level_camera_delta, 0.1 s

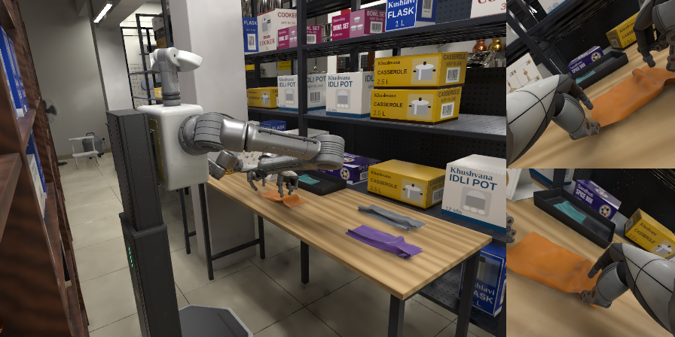R 122 537 1403, -11 99 6, 84 6 54, 17, tips 15 28 134, 17 74 135, 7 47 80, -11 44 71. L 3 543 1540, 29 96 6, -81 28 -52, 17, tips 15 -27 134, 16 -74 135, 7 -47 80, -11 -43 71. Base. Camera 597, -2 28 96, 100 6 0

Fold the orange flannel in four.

R518489497501497499499t500500500i500500500m500500500r500500499 L504488507496500507501t500501500i500500500m500500500r500500499 B500500500
